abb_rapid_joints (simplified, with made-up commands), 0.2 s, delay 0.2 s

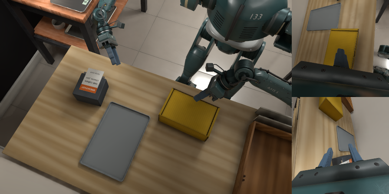R joints 26 91 -35 99 -27 46 31, 474 -365 124, 54 73 -43, 50 14 85, 50. L joints 84 37 -73 120 69 -72 -8, 455 16 147, 44 -46 -77, -89 -8 -46, 0. Torso joints 345. Base. Camera 881 61 1014, -34 -23 -91, -52 85 -2
T_ROB_R: MoveAbsJ [25.6,91.4,-35.0,99.0,-26.8,45.8,30.8], v10, fine, tool0;
T_ROB_R: g_MoveTo 50.3;
T_ROB_L: MoveAbsJ [83.6,36.8,-73.4,120.3,68.5,-71.5,-8.3], v10, fine, tool0;
T_ROB_L: g_MoveTo 0.0;
Set_torso [344.7];
Set_base [0.0,0.0,0.0];

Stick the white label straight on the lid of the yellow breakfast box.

T_ROB_R: MoveAbsJ [23.7,96.0,-37.4,91.0,-24.8,46.8,28.0], v200, fine, tool0;
